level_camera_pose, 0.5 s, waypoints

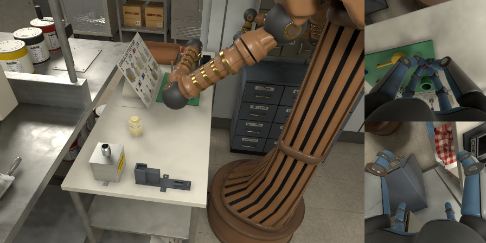R 410 828 1652, -9 100 5, -25 -7 97, 195, tips 0 -110 179, 109 0 179, 0 109 179, -109 0 179. L 81 860 1252, -1 100 2, 43 2 -90, 10, tips 0 13 179, 15 1 179, 0 -16 179, -14 0 178. Base. Camera 926, 2 65 76, 100 -4 0
R603707663491600505475493597195t500500500i500500500m500500500r500500500 L520715563499600502543502410010t500500500i500500500m500500500r500500500 B500500500

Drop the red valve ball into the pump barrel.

L495696526466590526536538415000t500490495i483499491m501515492r513500492
